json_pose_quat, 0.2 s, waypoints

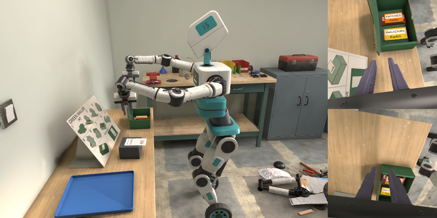R 619 -178 177, 0 24 -97, -100 -1 0, 31. L 608 199 160, 1 -50 -87, -100 -4 2, 30. Base. Camera 419 1564 698, -3 -93 -36, -100 4 -3
{"right": {"position": [0.619, -0.178, 0.177], "rotation": [0.084, -0.707, 0.697, 0.086], "gripper": 0.031}, "left": {"position": [0.608, 0.199, 0.160], "rotation": [0.184, 0.700, -0.666, 0.180], "gripper": 0.030}, "base": [0.000, 0.000, 0.000]}

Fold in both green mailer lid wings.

{"right": {"position": [0.618, -0.178, 0.177]}, "left": {"position": [0.613, 0.200, 0.160], "rotation": [0.180, 0.695, -0.672, 0.180]}}
